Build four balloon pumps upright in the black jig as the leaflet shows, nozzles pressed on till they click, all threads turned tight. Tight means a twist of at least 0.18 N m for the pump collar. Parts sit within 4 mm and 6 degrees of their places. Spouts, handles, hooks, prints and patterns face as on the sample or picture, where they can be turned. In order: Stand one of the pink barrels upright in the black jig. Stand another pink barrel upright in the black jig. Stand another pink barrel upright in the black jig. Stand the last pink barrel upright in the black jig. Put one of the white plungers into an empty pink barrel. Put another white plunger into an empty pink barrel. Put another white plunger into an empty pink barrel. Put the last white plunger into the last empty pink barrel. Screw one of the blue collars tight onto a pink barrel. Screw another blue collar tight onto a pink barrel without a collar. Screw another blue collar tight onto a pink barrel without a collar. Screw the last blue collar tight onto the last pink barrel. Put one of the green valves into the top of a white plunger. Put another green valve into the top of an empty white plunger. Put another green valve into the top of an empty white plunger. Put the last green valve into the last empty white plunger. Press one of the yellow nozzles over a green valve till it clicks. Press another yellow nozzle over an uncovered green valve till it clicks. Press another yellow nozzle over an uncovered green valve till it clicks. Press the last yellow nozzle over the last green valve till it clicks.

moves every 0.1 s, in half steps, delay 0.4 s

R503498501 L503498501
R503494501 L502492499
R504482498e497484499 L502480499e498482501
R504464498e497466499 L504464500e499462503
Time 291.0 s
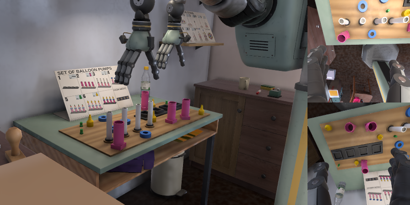C515 R521537552500600500429500430126t500425645i523574647m500574647r477574647e586444582 L490540469500600500572500570126t500576645i523426647m500426647r477426647e486457398

R503452501e499456498 L504452500e499454503
R503446501e501454497 L504446500e501454502
R503450501e499458498 L503450501e501456502
R504458498e497462499 L502458499e499458503
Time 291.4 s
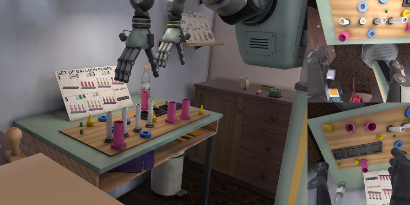C515 R521533552500600500429500430126t500425645i523574647m500574647r477574647e586440582 L490536469500600500572500570126t500576645i523426647m500426647r477426647e486453398

R504460498e497462499 L502460499e499458503
R502464499e497464499 L502462499e499460503
R503474501e496470500 L503474501e497464504
L504490500
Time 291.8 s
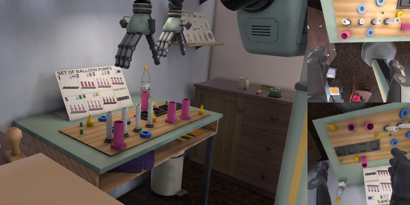C515 R521522552500600500429500430126t500425645i523574647m500574647r477574647e586430582 L490525469500600500572500570126t500576645i523426647m500426647r477426647e486443398

hold
hold
hold
hold
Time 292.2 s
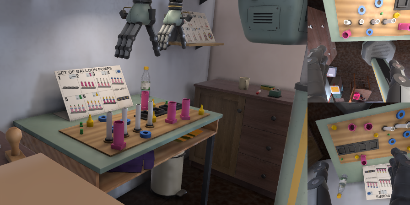C515 R521517552500600500429500430126t500425645i523574647m500574647r477574647e586424582 L490520469500600500572500570126t500576645i523426647m500426647r477426647e486437398

R506484499e504482494
R510472502e513466489
R526474507e522470500
R544488512
R560516517
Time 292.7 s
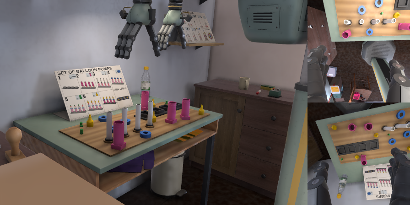C515 R521517552500600500429500430126t500425645i523574647m500574647r477574647e586424582 L490520469500600500572500570126t500576645i523426647m500426647r477426647e486437398

R569544522
R569560522
R560566517
R540560509e512530523
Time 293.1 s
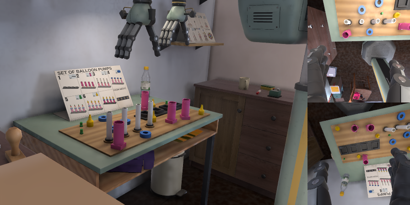C515 R527513554500600500429500430126t500425645i523574647m500574647r477574647e593419586 L490520469500600500572500570126t500576645i523426647m500426647r477426647e486437398

R524550504e499524512
R512526501
hold
R503498501
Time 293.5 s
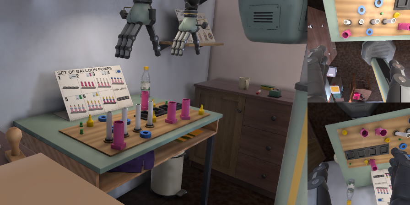C515 R539525558500600500429500430126t500425645i523574647m500574647r477574647e599425593 L490520469500600500572500570126t500576645i523426647m500426647r477426647e486437398

hold
hold
hold
hold
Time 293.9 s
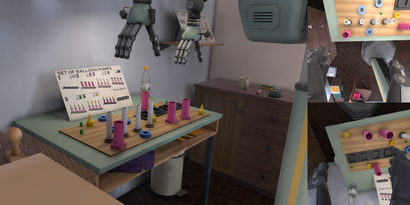C515 R542532558500600500429500430126t500425645i523574647m500574647r477574647e599428595 L490520469500600500572500570126t500576645i523426647m500426647r477426647e486437398

hold
R504496500
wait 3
B500503502
B500510507
B501521513
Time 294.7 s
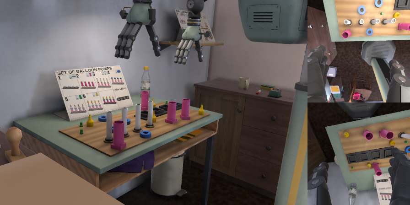C515 R542532559500600500429500430126t500425645i523574647m500574647r477574647e599428595 L490520469500600500572500570126t500576645i523426647m500426647r477426647e486437398

B501532520
B501542527
B500549532
B500554535
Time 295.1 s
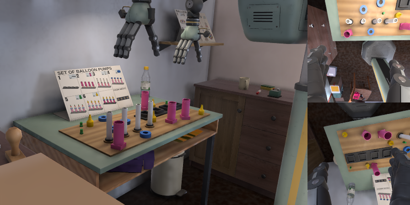C515 R540532556500600500430499429126t500425645i523574647m500574647r477574647e597428593 L489519466500600499571501571126t500576645i523426647m500426647r477426647e485437395

R504498498 B500558537
B500559539
B500558538
B500557537
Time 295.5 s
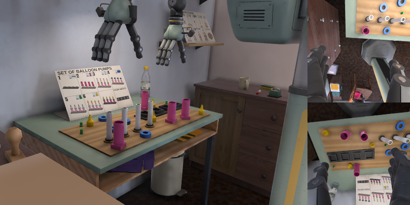C515 R518532536500600500436500423126t500425645i523574647m500574647r477574647e575428580 L475520441500600500564500577126t500576645i523426647m500426647r477426647e479437374

B500552534
B500545530
B500535523
B501525517
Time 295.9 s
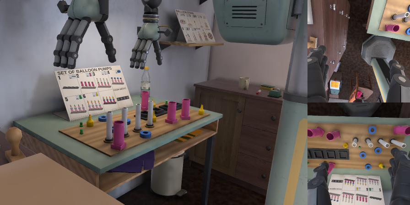C515 R493532506500600500446500416126t500425645i523574647m500574647r477574647e545428556 L462520407500600500555500583126t500576645i523426647m500426647r477426647e474437341

B501515510
hold
hold
hold
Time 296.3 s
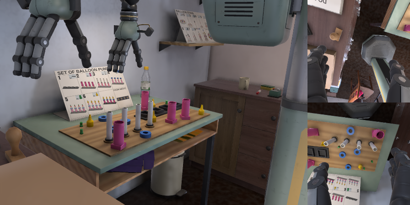C515 R478532482500600500453500412126t500425645i523574647m500574647r477574647e523428536 L455520381500600500548500588126t500576645i523426647m500426647r477426647e472437315

hold
L500500496
hold
hold
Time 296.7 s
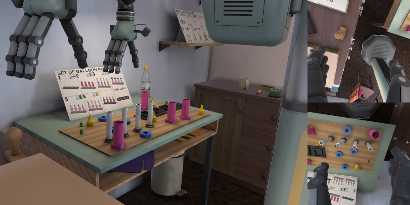C515 R476532480500600500454500411126t500425645i523574647m500574647r477574647e519428532 L454520379500600500547500588126t500576645i523426647m500426647r477426647e472436310

hold
R504492503
R506482504t500504500i500496500m500496500r500496500
R511476508500496500500t500507500i500493500m500493500r500493500
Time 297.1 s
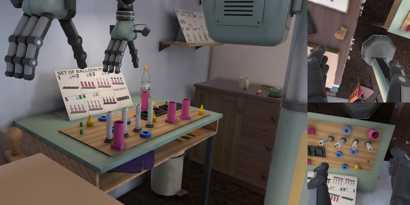C515 R476532479500600500454500411126t500425645i523574647m500574647r477574647e519428532 L454520378500600500547500588126t500576645i523426647m500426647r477426647e472437309

R516476514500494500500t500510500i500490500m500490500r500490500
R529486526500492500500t500510500i500490500m500490500r500490500
R537496538500488500500t500509500i500489500m500489500r500489500 L503498501
R542506544500486500500t500507499i500489499m500489499r500489499
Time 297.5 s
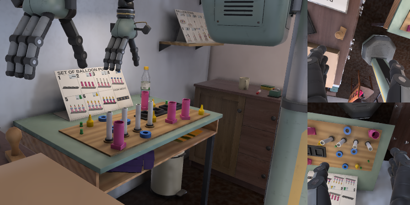C515 R477529480500600500454500411126t500427645i523571647m500571647r477571647e520427532 L454520379500600500547500588126t500576645i523426647m500426647r477426647e472437310

R545514545500484500500t500506499i500489499m500489499r500489499
R546522544500484500500t500506500i500489500m500489500r500489500e540506536
R546526544500484500500t500507499i500489500m500489500r500489500
R542526544500486500500t500508499i500489500m500489500r500489500
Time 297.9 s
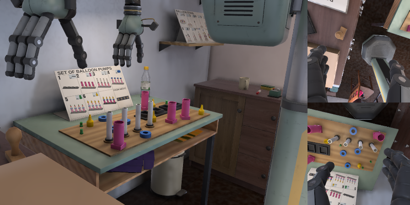C515 R482527487500600500461500408102t500438646i523558647m500558647r477558647e526425537 L454520378500600500547500588126t500576645i523426647m500426647r477426647e472437310

R541528542500486500500t500509500i500489500m500489500r500489500
R543530541500486500500t500510500i500495500m500495500r500495500
R544530543500486500500t500510500i500495500m500495500r500495500
R542530544500486500500t500510500
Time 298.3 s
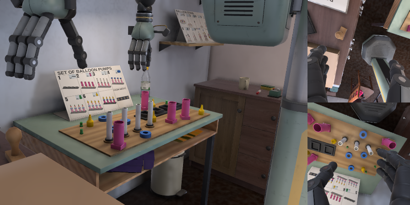C515 R492532496500600500473500404082t500445645i523545646m500545646r477545646e535427545 L454520378500600500547500588126t500576645i523426647m500426647r477426647e472437309

R540532540500486500500t500510500i500497500m500497500r500497500
R542534540500484500500t500507500i500494500m500494500r500494500e546542531
R540534540500486500500t500501500i500499500m500499500r500499500e548546530
R539534539500486500500t500502500e552548528
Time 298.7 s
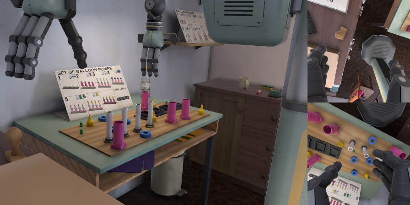C515 R500539506500600500483500401064t500455645i523537646m500537646r477537646e544432553 L454520379500600500547500588126t500576645i523426647m500426647r477426647e472437309

R540536540500486500500t500502500e554546524
R539536539501488502500
R538538537501488502500e549538514
R535540534500488500500e546546511
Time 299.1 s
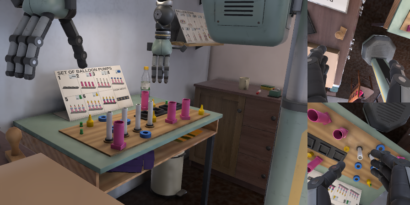C515 R510548516500600499496499400054t500462645i523534646m500534646r477534646e558443561 L454520379500600500547500588126t500576645i523426647m500426647r477426647e472437309

R532542533500488500500e542540508
R527538527500490500500e534532505
R520534519501492502500e529532504
R515530513e514526502
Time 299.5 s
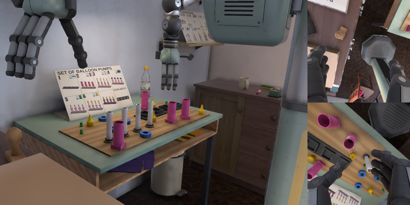C515 R517555523499600499505499400053t500463645i523534646m500534646r477534646e567449564 L454520379500600500547500588126t500576645i523426647m500426647r477426647e472437309

R511524508502498499500e503516501
R507518505e499510498
R503514501500498500500
hold
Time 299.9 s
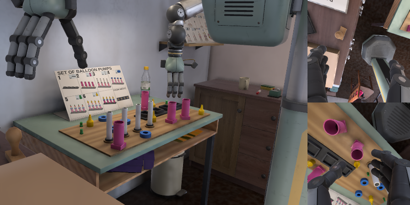C515 R522564529499600499512499401053t500463645i523534646m500534646r477534646e576457566 L454520379500600500547500588126t500576645i523426647m500426647r477426647e472437309

R502500499
hold
hold
hold
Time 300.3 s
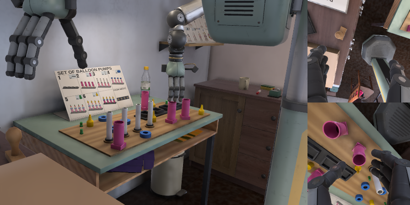C515 R523568530500600500513500401053t500463645i523534646m500534646r477534646e576460566 L454520379500600500547500588126t500576645i523426647m500426647r477426647e472437310

hold
hold
R501500497
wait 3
R499510503501500502500t500504500i500497500m500497500r500497500
R498522505t500507500i500493500m500493500r500493500
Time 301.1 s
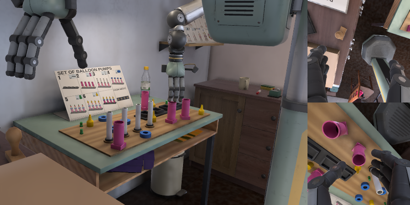C515 R523568530500600500513500401053t500463645i523534646m500534646r477534646e576460566 L454520379500600500547500588126t500576645i523426647m500426647r477426647e472437310

R500532504t500510500i500490500m500490500r500490500
R500538500t500512500i500488500m500488500r500488500
R502532499t500512500i500488500m500488500r500488500e493522499
R502518499t500512500i500488500m500492500r500488500e503518501
Rt500502499i500501500m500499500r500501500e502512499
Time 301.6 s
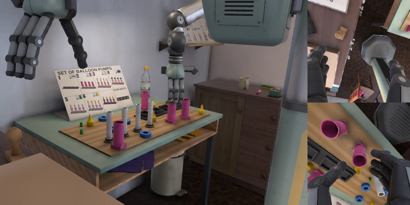C515 R522571530499600500513500401049t500466645i523532647m500532647r477532647e576461566 L454520379500600500547500588126t500576645i523426647m500426647r477426647e472437310

R503508501t500507497i500501499m500496498r500501499
Rt500512495i500500498m500492497r500500498
hold
Rt500512496i500496499m500489498r500496499
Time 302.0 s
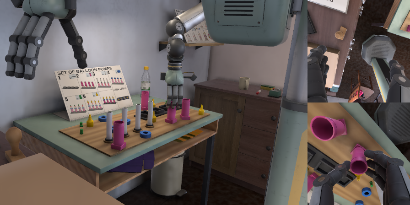C515 R522576531499600500513500401031t500475646i523519647m500524647r477519647e575465565 L454520379500600500547500588126t500576645i523426647m500426647r477426647e472437310

hold
Rm500488498
hold
R504502498
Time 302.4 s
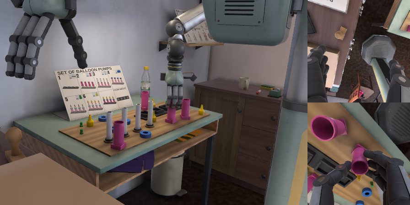C515 R522577531499600500513500401030t500478644i523518645m500525646r477518645e575466565 L454520379500600500547500588126t500576645i523426647m500426647r477426647e472437310

R503490501
R502474508
R499456530500502500500t500510497m500486497
R499444552500504500500
R495446576498506501500i500499500m500484496r500499500
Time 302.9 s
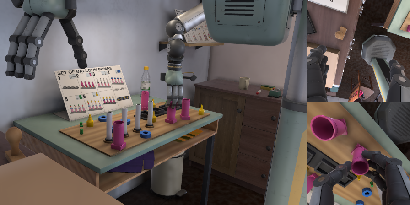C515 R522577531499600500513500401030t500478644i523515645m500526646r477515645e575466565 L454520379500600500547500588126t500576645i523426647m500426647r477426647e472437310

R494456592498508501500
R493468599498508501500
R492478602500506500500
R494492601500506500500
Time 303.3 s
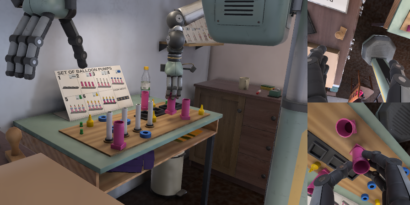C515 R521567539499600500511500401030t500479644i523515645m500527647r477515645e581462566 L454520379500600500547500588126t500576645i523426647m500426647r477426647e472437309

R495508589500506500500e487496502
R497526566500504500500e478500504
R497536539
R502534517
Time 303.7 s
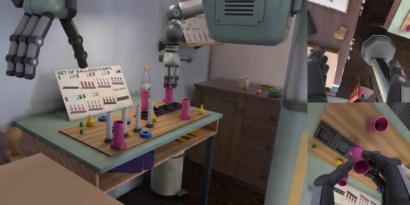C515 R519561561499600498506498400030t500479644i523514645m500527647r477514645e587460565 L454520379500600500547500588126t500576645i523426647m500426647r477426647e472437310

R502522504
R502510499501502502500
hold
hold
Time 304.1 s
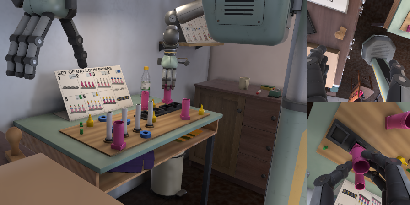C515 R518567574499600497503497400030t500479644i523514645m500527647r477514645e584460566 L454520379500600500547500588126t500576645i523426647m500426647r477426647e472437310

hold
R500494500496500502500
R498492501492500502500t500509498m500483496
R499492503491502500500
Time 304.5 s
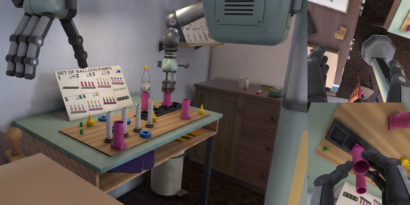C515 R519570574498600497502497400030t500479644i523514645m500527647r477514645e583461566 L454520379500600500547500588126t500576645i523426647m500426647r477426647e472437309

R499494503491502500500
hold
R502496499t500511497i500499500m500483495r500499500
hold
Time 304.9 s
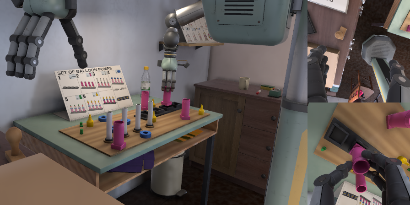C515 R518569575498600494502494400030t500479644i523514645m500527647r477514645e584461566 L454520379500600500547500588126t500576645i523426647m500426647r477426647e472437310

hold
R501504497
R501512497
R504514498
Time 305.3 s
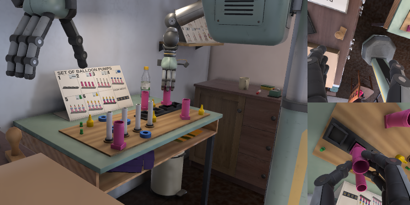C515 R518568575498599490501490400030t500479645i523514645m500526647r477514645e583461566 L454520379500600500547500588126t500576645i523426647m500426647r477426647e472437310

R502514499
R501514497
R501514497
R502512499
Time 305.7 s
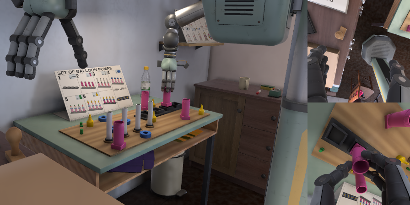C515 R518570575498599490501490400030t500479645i523514645m500526647r477514645e582462566 L454520379500600500547500588126t500576645i523426647m500426647r477426647e472437309

R502510499
hold
hold
Rt500508498i500499500m500486497r500499500
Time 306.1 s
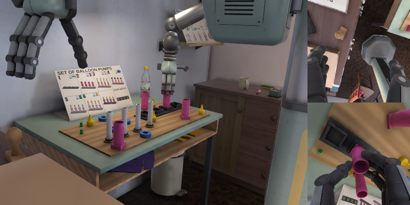C515 R518574575498599490501490400030t500479645i523514645m500526647r477514645e581463566 L454520379500600500547500588126t500576645i523426647m500426647r477426647e472437309

R502500499498498501500t500503499m500495499r500499500
Rt500499500i500501500m500501500r500501500
R502500499500500500500
Rt500499500i500502500r500502500
R502496499t500499500i500502500m500500499r500502500
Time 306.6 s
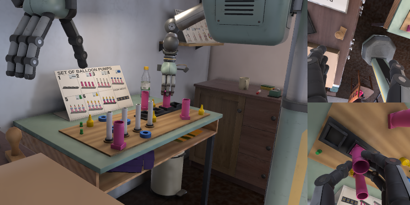C515 R518574574497599490502490400030t500479645i523513645m500527648r477513645e581463566 L454520379500600500547500588126t500576645i523426647m500426647r477426647e472437310

R503484496t500497500i500504500m500502500r500504500
R505466493t500492500i500510501m500506500r500510501
R515448477503498501500t500490500i500514502m500508500r500514502
R527438455504496500500t500489500i500515501m500509499r500515501
R543446434506496499500i500511501m500505499r500511501
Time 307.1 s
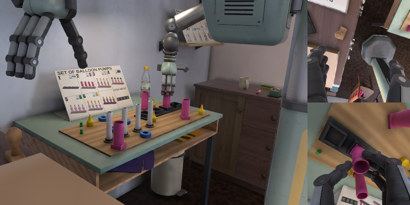C515 R518574575498599490502490401034t500477645i523515645m500529647r477515645e581463566 L454520379500600500547500588126t500576645i523426647m500426647r477426647e472437310

R553464418506494499500m500501499r500507500
R557486412506494499500m500499500
R556500414506494499500m500498500
R546518430505494497500i500501500m500497500
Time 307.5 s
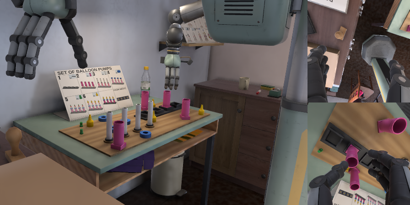C515 R522563568497600493504493400052t500467645i523530646m500537647r477529646e589461565 L454520379500600500547500588126t500576645i523426647m500426647r477426647e472437309

R535534449504496498500m500498500
R521536470502498499500
R510528488
R503514496
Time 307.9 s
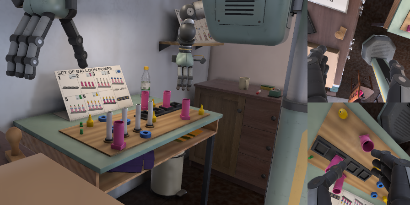C515 R535561550498600499508499400054t500464645i523534647m500536647r477534646e602461563 L454520379500600500547500588126t500576645i523426647m500426647r477426647e472437310

R502504499
hold
hold
R503510501t500502500i500498500m500498500r500499500
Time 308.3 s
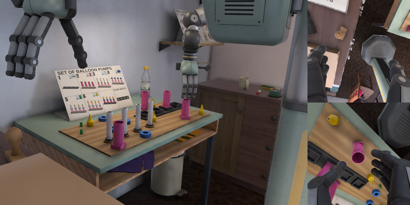C515 R538568545499600500510500400053t500464645i523534647m500535647r477534646e602463563 L454520379500600500547500588126t500576645i523426647m500426647r477426647e472437310

R503522505502500499500t500505500i500495500m500495500r500495500e482500504
R503534505t500509500i500491500m500492500r500492500e478502504
R499536503t500511500i500489500m500489500r500489500e478504504
R504530498t500512500i500488500m500488500r500488500e486506503
R502518499t500512500i500488500m500488500r500488500e494508501
